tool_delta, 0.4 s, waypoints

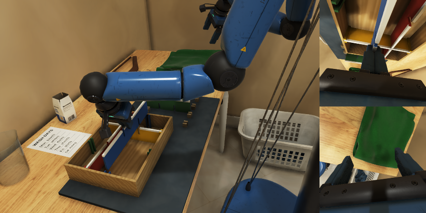R 215 386 1261, -30 88 38, -18 -44 88, 94. L -147 474 669, 18 86 47, -94 1 34, 5. Base. Camera 616, -5 53 85, 100 9 0

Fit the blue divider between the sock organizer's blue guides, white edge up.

R499500500 L503500502500501501495 B500500500
